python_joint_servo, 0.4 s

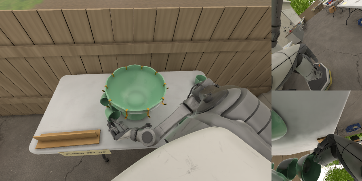R joints 20 53 -90 112 -70 -48 -24, 437 -126 97, 97 16 18, 3 66 -75, 0, tips 17 42 134, 26 57 136, 7 56 135, -11 47 60. L joints 96 68 -90 116 127 -105 -137, 484 299 353, 0 0 -100, 93 -37 0, 21, tips 14 -25 134, 16 -76 135, 7 -47 80, -11 -43 71. Torso joints 773. Base. Head -38 50. Camera 116 -47 727, 50 -39 -77, -61 -79 0
right.servo_j([0.353, 0.925, -1.572, 1.959, -1.222, -0.841, -0.418])
right.gripper.move(0.000)
right.move_thumb(0.017, 0.042, 0.134)
right.move_index(0.026, 0.057, 0.136)
right.move_middle(0.007, 0.056, 0.135)
right.move_ring(-0.011, 0.047, 0.060)
left.servo_j([1.672, 1.195, -1.567, 2.023, 2.224, -1.824, -2.392])
left.gripper.move(0.021)
left.move_thumb(0.014, -0.025, 0.134)
left.move_index(0.016, -0.076, 0.135)
left.move_middle(0.007, -0.047, 0.080)
left.move_ring(-0.011, -0.043, 0.071)
torso.move(0.773)
base.move(0.000, 0.000, 0.000)
head.move(-0.657, 0.878)

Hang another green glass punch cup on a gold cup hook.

right.servo_j([0.363, 0.933, -1.573, 1.964, -1.223, -0.822, -0.413])
right.move_thumb(0.013, 0.060, 0.127)
right.move_index(0.023, 0.045, 0.131)
right.move_middle(0.006, 0.050, 0.133)
left.gripper.move(0.020)
left.move_thumb(0.015, -0.024, 0.134)
left.move_ring(-0.011, -0.044, 0.071)
